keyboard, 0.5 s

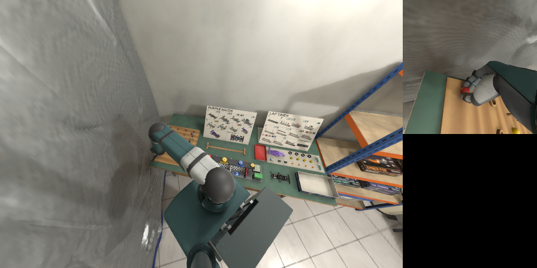R -377 1026 533, 1 100 1, -73 0 68, 12, tips 15 32 124, 24 60 126, 7 59 125. Base. Camera 1053, 0 81 59, 100 0 0

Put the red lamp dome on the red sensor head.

> d41 r49 s6 e3 x12 index 0 -1 -1 middle 0 -1 -1
